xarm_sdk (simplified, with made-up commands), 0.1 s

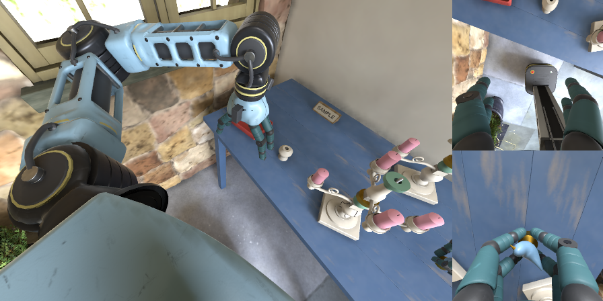R 495 -397 870, 0 0 -100, -98 21 1, 5, tips 19 -10 131, 19 12 131, -19 10 131, -19 -11 131. L 367 186 1080, 0 0 -100, 0 -100 0, 112, tips 19 66 131, 19 -66 131, -19 -66 131, -19 66 131. Base. Camera 112 44 1421, 46 36 -81, 61 -79 0
right.set_servo_cartesian([495.3, -397.2, 870.4, 179.7, 0.1, -101.8])
right.set_gripper_position(38)
right.move_thumb(18.9, -9.5, 131.4)
right.move_index(18.6, 11.7, 131.0)
right.move_middle(-18.6, 10.4, 130.7)
right.move_ring(-18.6, -11.1, 130.7)
left.set_servo_cartesian([367.1, 185.7, 1079.9, 180.0, 0.1, 0.0])
left.set_gripper_position(850)
left.move_thumb(18.6, 66.1, 131.0)
left.move_index(18.6, -66.0, 131.1)
left.move_middle(-18.6, -66.1, 131.1)
left.move_ring(-18.6, 66.1, 131.0)
base.move(0.0, 0.0, 0.0)

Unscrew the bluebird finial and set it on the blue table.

right.set_servo_cartesian([493.7, -402.5, 835.5, 180.3, 0.1, -103.5])
right.set_gripper_position(23)
right.move_thumb(19.0, -7.6, 130.1)
right.move_index(17.6, 11.3, 130.8)
right.move_middle(-18.6, 8.8, 130.8)
right.move_ring(-19.6, -10.5, 130.5)
left.set_servo_cartesian([366.9, 185.8, 1079.8, 180.0, 0.1, 0.0])
base.move(0.0, -0.1, 0.0)
